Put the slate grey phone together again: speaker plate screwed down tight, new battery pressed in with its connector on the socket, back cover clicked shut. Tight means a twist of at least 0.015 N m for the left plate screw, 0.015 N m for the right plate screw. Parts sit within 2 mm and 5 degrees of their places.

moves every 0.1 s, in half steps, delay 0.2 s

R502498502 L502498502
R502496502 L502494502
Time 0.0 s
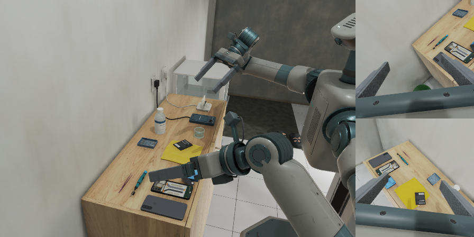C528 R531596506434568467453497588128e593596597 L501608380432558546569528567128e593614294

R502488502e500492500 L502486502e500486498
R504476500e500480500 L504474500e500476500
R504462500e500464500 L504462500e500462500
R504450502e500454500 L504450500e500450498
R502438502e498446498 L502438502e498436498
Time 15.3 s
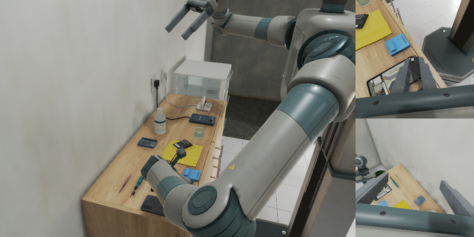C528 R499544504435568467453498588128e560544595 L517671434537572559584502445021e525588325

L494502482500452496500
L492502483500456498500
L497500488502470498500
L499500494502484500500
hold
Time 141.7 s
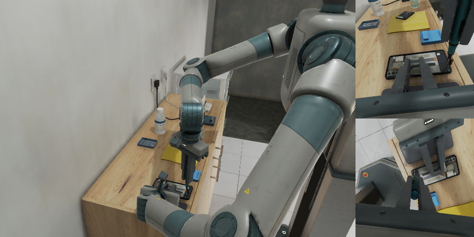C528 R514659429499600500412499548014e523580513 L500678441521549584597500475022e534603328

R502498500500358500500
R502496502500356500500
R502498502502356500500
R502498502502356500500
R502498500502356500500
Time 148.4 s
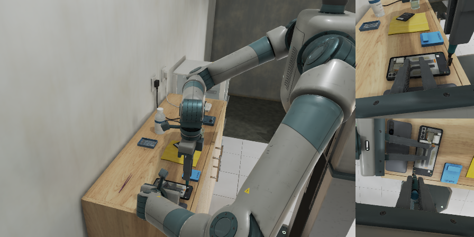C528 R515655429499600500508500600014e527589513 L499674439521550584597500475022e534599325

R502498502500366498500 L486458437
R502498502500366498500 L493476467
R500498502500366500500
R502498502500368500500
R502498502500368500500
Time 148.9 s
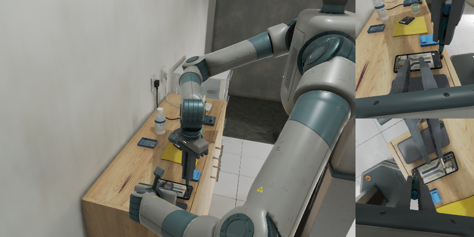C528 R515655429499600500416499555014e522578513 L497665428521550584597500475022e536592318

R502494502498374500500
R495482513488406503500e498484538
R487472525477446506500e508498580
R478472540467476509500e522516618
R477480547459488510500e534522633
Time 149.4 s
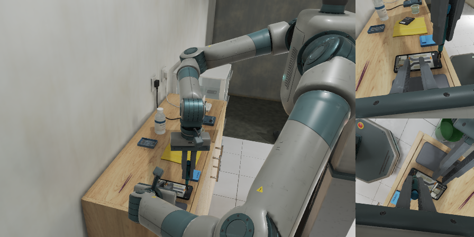C528 R514654430499600497402498483014e521572518 L497665428521550584597500475022e536592318

R477490549457490510500
R475494547455490509500 L502494502502498500510
R475496547455490509500 L500476516512494499500
R475496547455490511500 L499454532522488496500
R475500549455490511500 L497436547532482495500
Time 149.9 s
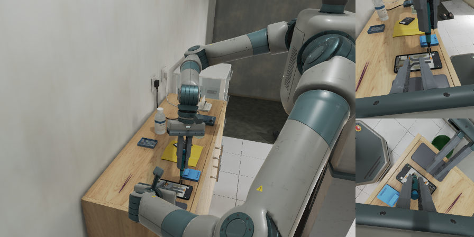C528 R508651440494593464405484474014e529578547 L497664429521549585597500476032e536592318

R475500549455490511500 L497430551533480493500e524526502
R475504551455490511500 L495428551536480494500e526530503
R477504551455492511500 L495432547534482495500
R475506553455492511500 L497450534526486497500
R475506553455492511500
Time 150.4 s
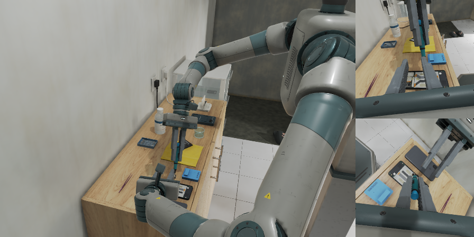C528 R503651449492579439408471474014e545585568 L495652438512529595599500488032e542597318

R473506553455490511500
R475506549457492510500
R482504536469494509500
hold
L502498500
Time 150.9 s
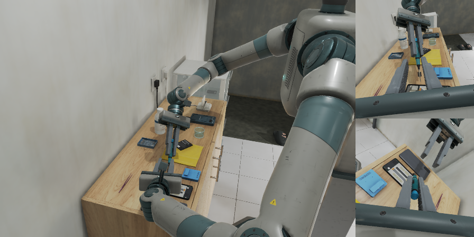C528 R497653459493555417411458480014e561597575 L495647441507521598600500493032e544600318

hold
R504498500500500500500
hold
hold
hold
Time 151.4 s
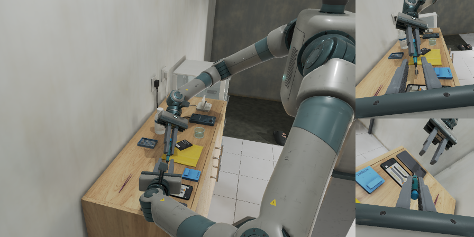C528 R496653461493551414412456482014e562599575 L495647441507521598600500493032e544600318

L502498502
L502498504
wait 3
L505514532
L508528561
R502498502 L510534577
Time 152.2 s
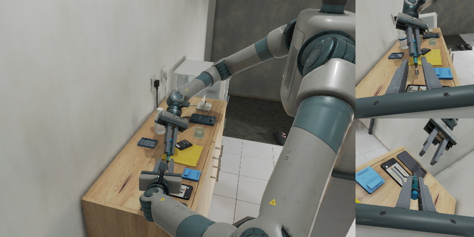C528 R496653461493551414412456481014e562599575 L495647442507521598600500493032e543600319

L507530572500500502500
L506522556
L506518544
L505510526
hold
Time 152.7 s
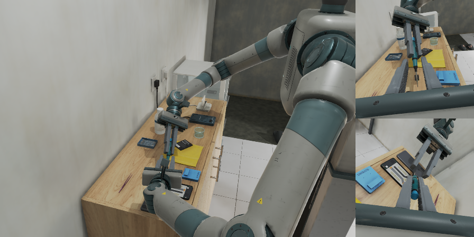C528 R496653461493551414412456481014e562599575 L496654456507520598600501492032e541608328

hold
hold
L502498502500500500468
hold
hold
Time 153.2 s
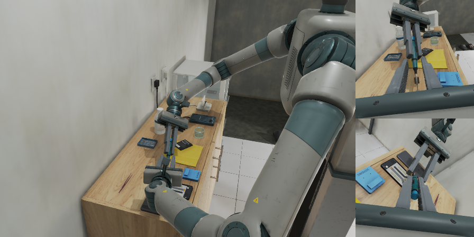C528 R496653461493551414412456481014e562599575 L496655457507521598600501493013e540609329

L502498500
hold
hold
hold
hold
L502498500
L502498498
hold
hold
R502498502500500500520
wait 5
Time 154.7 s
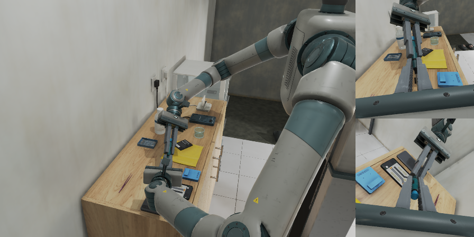C528 R496653461493551414412456481014e562599575 L496655457507521598600501493011e540609329

hold
L502498502
R503490514
R506474542
R509458567
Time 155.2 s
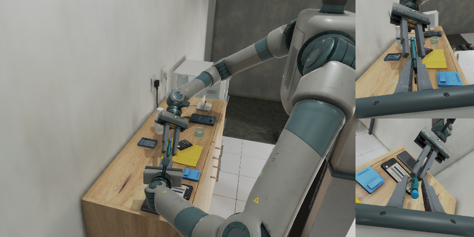C528 R497653462493551414412456481034e562598575 L496655457507521598600501493011e540609329

R512450581
R513446585e534462553 L487506495492504501500
R511448585e533460549 L460524484478508502500
R507456570 L433540471464512506500
R504472542 L418550464456516506500
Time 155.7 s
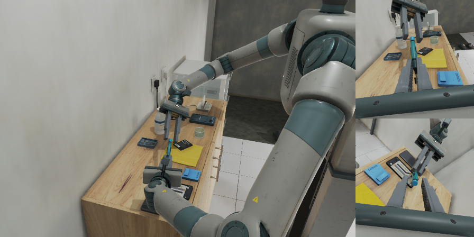C528 R498643479492551414412456482034e569591586 L492657456510527596599501490011e538607330

R504488518 L413552459455516509500
L413550459455516509500
L413548457455514509500
L413548457455514511500
L428544463461512510500
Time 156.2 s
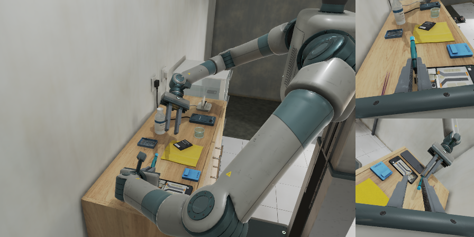C528 R498640482493551414412456481034e571589589 L474668447518555581598501478011e520596338

L456536478475508507500
L481528490
L498524496
L502522498
L504522500
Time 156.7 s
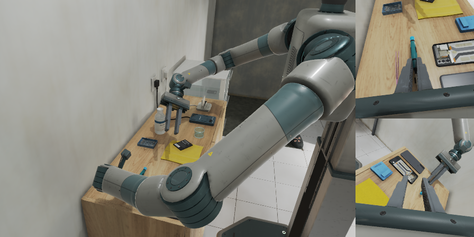C528 R498641483493551414412456481034e571589589 L466675443519567572596500474011e513593345

L502518502
Le495502511
L502504500500500500519
hold
hold
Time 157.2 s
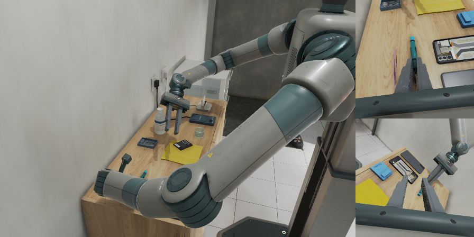C528 R498641483493551414412456481034e571589589 L467679444519567572596500474025e513594347

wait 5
R502498498
hold
hold
R504492518499514494500 L502480500
R506486538499528488500 L502462502500500500540
R510482555498538484500 L505444506500502500540
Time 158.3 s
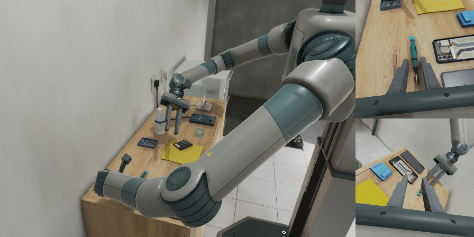C528 R498640483492551414412457483034e572589589 L467678443519567572596500474030e513594347

R512480559498540482500 L512440517500504500540
R510482561498542480500 L529452547502512500512
R508484559498542480500 L546466580502522500500
R510490559498542480500 L561478604504528498500
R510494561496540482500 L568482614504530498500
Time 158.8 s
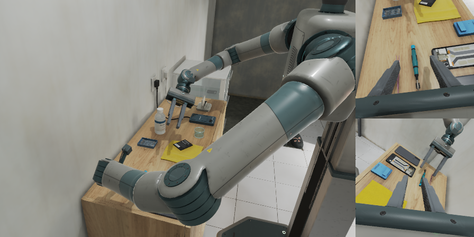C528 R500637495474553419405469510034e583581599 L470668450523567571595501468074e510590346

R512496561494540482500e545460532 L568486616504530498500
R512500561494542482500 L570490616504532498500
R512504559494542482500 L568494614504532498500
R512510559492542483500 L568498614504530498500
R510512559490540483500 L568502612504530498500
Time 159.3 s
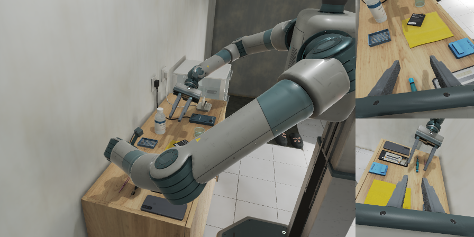C528 R501637507460555427409481536034e593573606 L482666472539564566586500450074e504593365

R512516561490542483500 L568508612504530498500e491516632
R512516559490542483500 L566512612504530498500e498514641
R514514555490540483500 L566516612504530498500e507514648
R508508539493528489500 L567518610504530498500e516514655
L563516604504528498500
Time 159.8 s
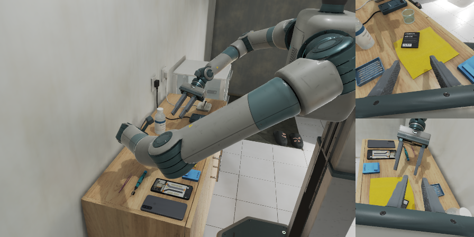C528 R503640520446556437422495563034e603569610 L496668496554562558573500432074e502597392

L545510572502520500500
L524504538
hold
hold
hold
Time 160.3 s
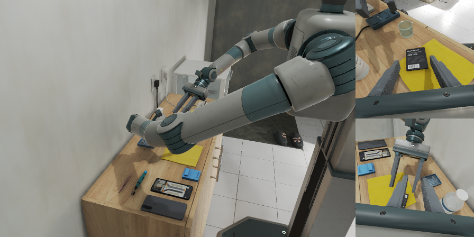C528 R504641524443557441428500570034e606570610 L505671513563560549562500421074e505598412

hold
hold
hold
R503498494
hold
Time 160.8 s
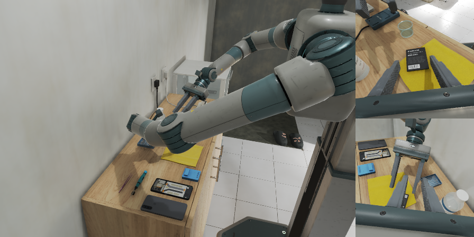C528 R504641524443557441428500570034e606569610 L505671513563560549562500421074e505598412

hold
R502498496
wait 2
L525508512
L545516524
L555522531
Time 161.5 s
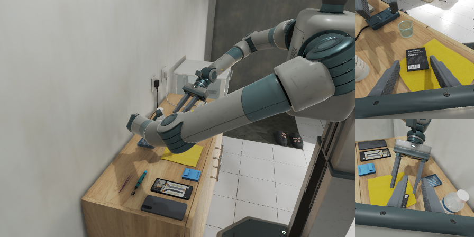C528 R504641524443557441428500570034e606570610 L505671513563560550562500421074e505598412

L545524526
L528524515
L515522505
L508514499
L504506498
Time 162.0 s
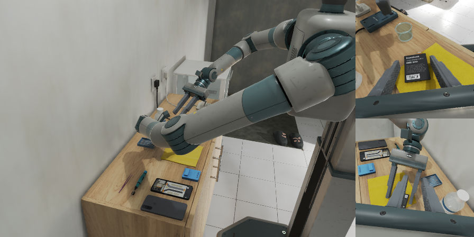C528 R504641524443557441428500570034e606570610 L513676518563560549562500421074e509602416

R502498496
hold
L502498498498500500495
hold
L502498498500500500495
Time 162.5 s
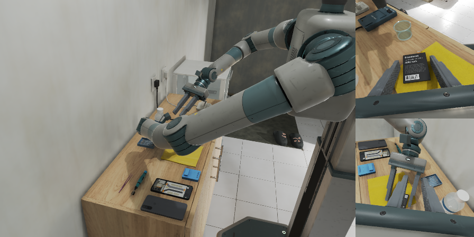C528 R504641523443557441428500570034e606570610 L514677518563560549562500421071e509603416

hold
L502498498500500500495
hold
hold
hold
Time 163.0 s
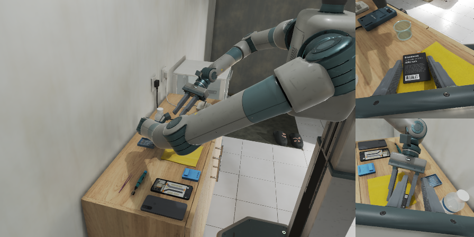C528 R504641523443557441428500570034e606570610 L514677518563560549562500421062e509602416

L502496498502500500495
hold
hold
hold
hold
hold
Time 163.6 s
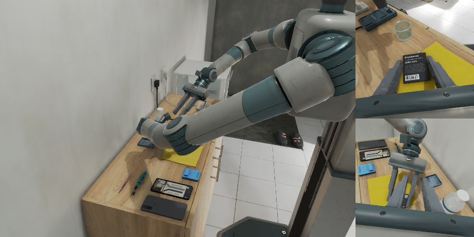C528 R504641523443557441428500570034e606570610 L514677518563560549562500421062e509603416

L500496496
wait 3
L503476494500498500500
L503456490502494500500
L504450478508482499500
L505458465514470495500
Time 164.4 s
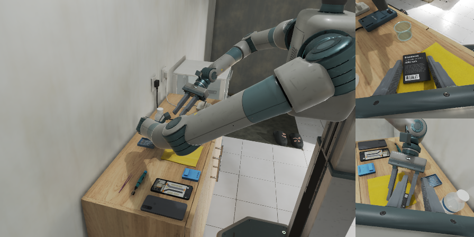C528 R504641524443557441428500570034e606570610 L514673518562560551563500423062e508602413

L505468453517460492500
L505472449519456492500
L503474449519454492500
L503474449519456492500
L503474449519456492500
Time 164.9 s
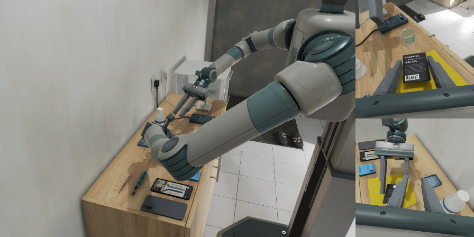C528 R504641523443557441428500570034e606570610 L514668509548552571581505442062e509606385

L503476447519456492500
L503478445519456492500
L501478446519454492500
L500480444518454494500
L500484444514454495500e538494416
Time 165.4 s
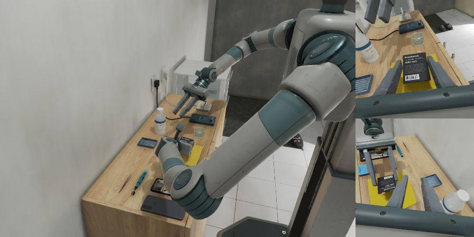C528 R504641523443557441428500570034e606570610 L514663498521538590597506475062e519611360

L500484444512456495500e505466431
L500484444511456493500e477444450
L500488442509454493500e470442463
L500490440505454493500e485460467
L500496436503452494500e505482467
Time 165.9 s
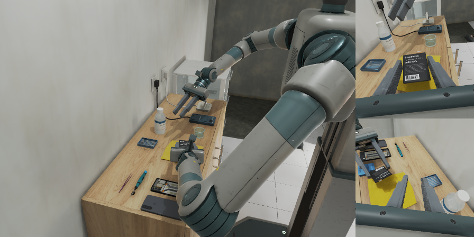C528 R504641523443557441428500570034e606570610 L514660487494531595600503505062e520604346

L497500434499452492500e521500468
L499504434499452492500e531512471
L499508432495452490500
L501510432495452490500
L501512432493454489500
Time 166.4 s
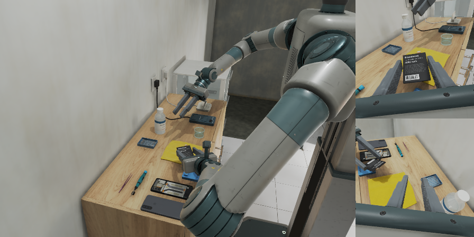C528 R504641523443557441428500570034e606570610 L514661474464532588592497539062e524602339

L501514432491454489500
L501516432489454489500
L503518431487454489500
L503518431487454489500
L505520431487454487500e529532509
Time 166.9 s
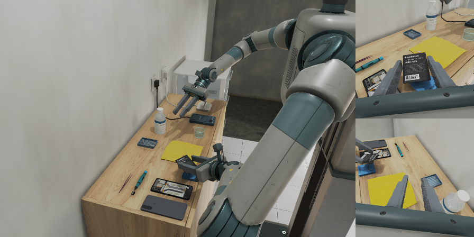C528 R504641523443557441428500570034e605570610 L514664460441542569574494567062e532608336

L505520431487454487500
L507518433487454487500
L507518433485454487500
L509518431485456487500
L507518433487456489500
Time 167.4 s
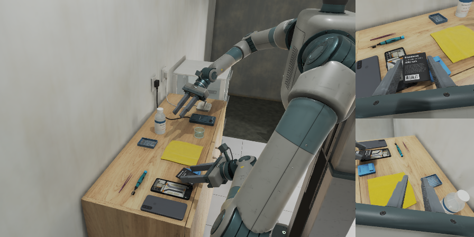C528 R504641523443557441428500570034e605570610 L515668445427554542547496588062e539615338

L507512449489468493500
hold
hold
L500498498500498500500
hold
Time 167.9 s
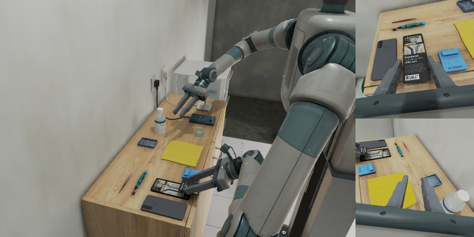C528 R504641523443557441428500570034e605570610 L517671436423560522528501596062e543620341

hold
hold
hold
L500500500
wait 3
L465510512
L430518521
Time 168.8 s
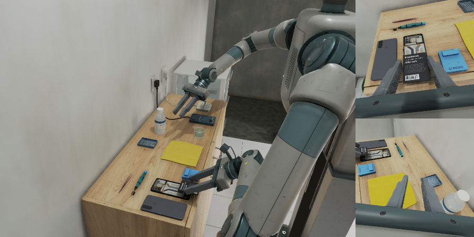C528 R504641523443557441428500570034e605570610 L516671436423560522528500596062e543620341

L416524525502500498500e456484523
L428522521502500498500e462484518
L457520512
L481516506
hold
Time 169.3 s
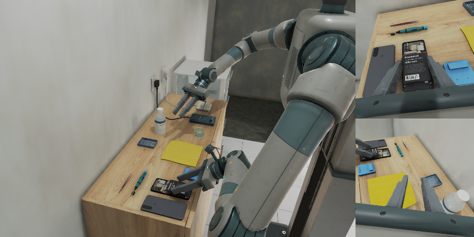C528 R504641523443557441428500570034e605570610 L502676441424560522528500596062e537617344

L502504498500500500514
L502500498500500500508
hold
hold
hold
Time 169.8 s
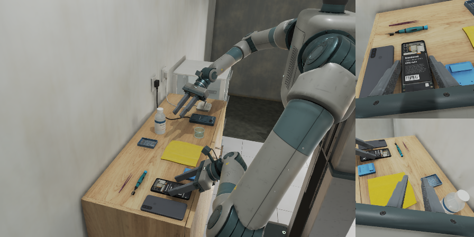C528 R504641523443557441428500570034e605570610 L502677441424561523528500596070e537617345

hold
hold
L500492498
L500486498
L500480498
L498480500
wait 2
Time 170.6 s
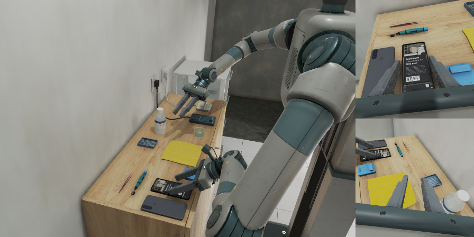C528 R504641523443557441428500570034e605570610 L502674441424561523528500596070e536617344

hold
L502498498500500500460
hold
hold
hold
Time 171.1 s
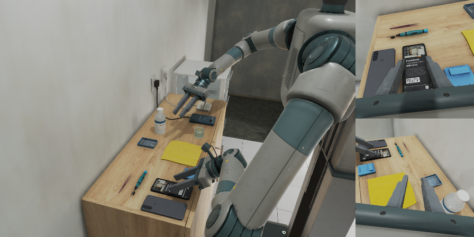C528 R504641523443557441428500570034e605570610 L501674441424561523528500596030e536617344

hold
L500506498
L500516498
L502520500
L502518500
L502514500
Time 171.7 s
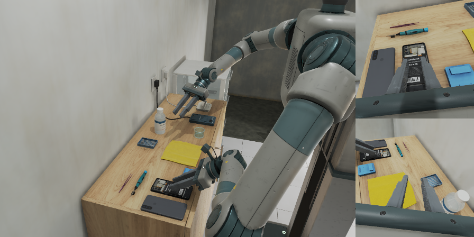C528 R504641523443557441428500570034e605570610 L501676441424561522528500596030e536617344

L502510498
L502508498
hold
hold
L504492498
